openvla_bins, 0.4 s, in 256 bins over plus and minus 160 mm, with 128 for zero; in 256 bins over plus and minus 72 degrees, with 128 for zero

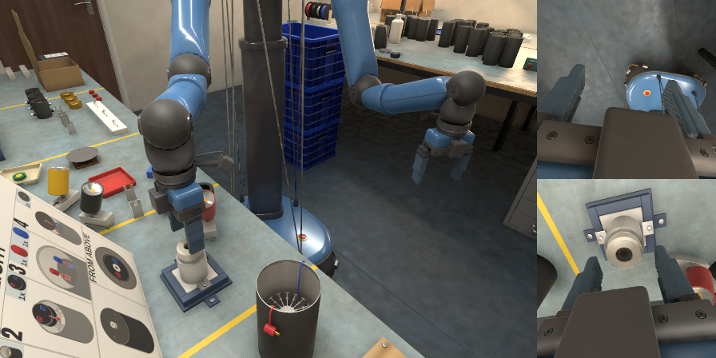R -152 103 627, 0 83 56, -61 -44 66, 64. L 424 -9 846, 1 83 56, -99 8 -10, 94. Base. Camera 560, -1 -83 -56

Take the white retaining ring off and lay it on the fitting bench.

129 144 136 128 128 128 175 128 128 128 128 128 128 255 128 128 128
